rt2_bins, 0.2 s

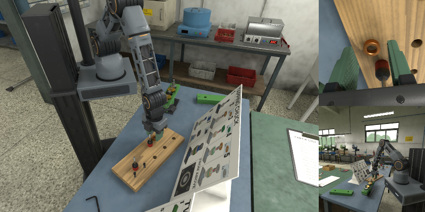R 206 -373 53, 0 0 -100, 58 -82 0, 42. Base. Camera 80 -898 645, 21 75 -63, 97 -26 1

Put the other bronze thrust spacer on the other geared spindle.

0 128 127 128 128 128 128 142 128 128 128
